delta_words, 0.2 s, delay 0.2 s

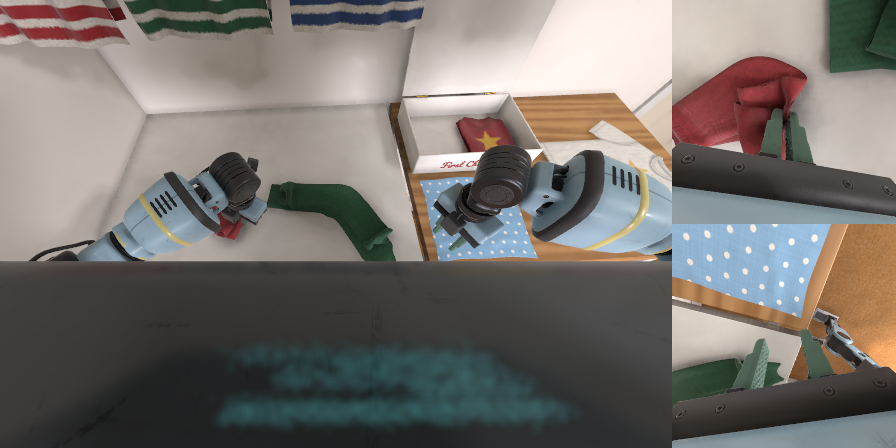R 243 514 243, 0 100 0, 54 1 -84, 40. L -243 587 332, -26 96 13, 86 29 -42, 6. Base. Head 0 62. Camera 728, 0 88 47, 100 0 0

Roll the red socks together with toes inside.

R right 0 L left 9 up 21 away 1 tipnear 3 ccw 6 tipright 7 close 2 B500500500
